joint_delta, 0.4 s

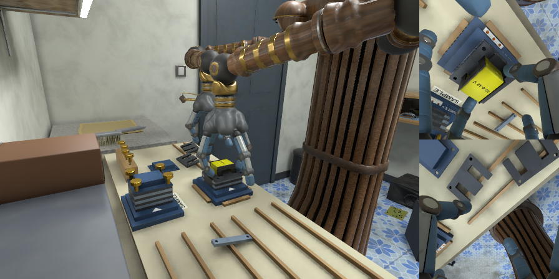R joints 42 82 -98 121 79 -87 -103, 558 -112 115, 0 0 -100, -100 -5 0, 89, tips 0 -54 179, 146 0 157, 0 54 179, -146 0 157. L joints 36 92 -106 110 84 -80 78, 622 132 97, 0 10 -99, -100 -6 -1, 75, tips 0 47 178, 119 0 176, 0 -47 179, -115 0 177. Torso joints 374. Camera 951 688 391, -42 -85 -31, -90 44 2

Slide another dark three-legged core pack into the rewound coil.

R500500500501500500500499t500500500i500500501m500501500r501500499 L490496501494498499505501t500505500i520500487m500495499r474500485
